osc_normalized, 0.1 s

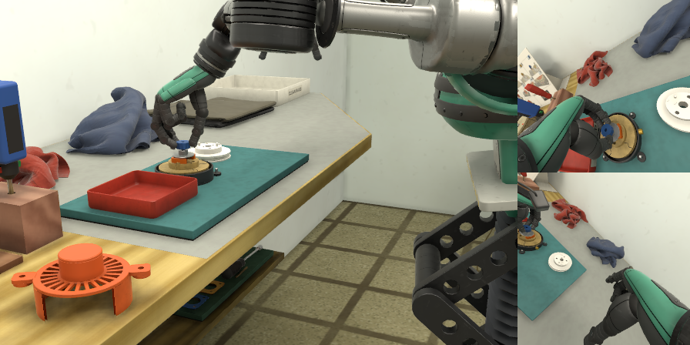R 429 -279 207, 0 0 -100, 100 0 0, 72, tips 15 -12 123, 16 105 124, 6 44 74, -10 40 67, -22 39 60. L 559 21 88, -1 -1 -100, -98 -17 1, 18, tips 15 -30 124, 24 -62 125, 6 -63 125, -10 -41 57, -21 -41 52. Base. Camera 170 1009 339, 24 -93 -28, -97 -24 -2

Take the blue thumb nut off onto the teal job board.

[0.000, 0.000, 0.000, 0.000, 0.000, 0.000, -0.50, 0.000, 0.000, 0.000, 0.000, 0.000, 0.000, 0.000, 0.000, 0.000, 0.000, 0.000, 0.000, 0.000, 0.000, 0.000, 0.003, -0.006, 0.007, -0.007, 0.004, 0.325, 0.94, 0.000, 0.000, 0.000, 0.000, 0.000, 0.000, 0.000, 0.000, 0.000, 0.000, 0.000, 0.000, 0.000, 0.000, 0.000, 0.000, 0.000, 0.000]
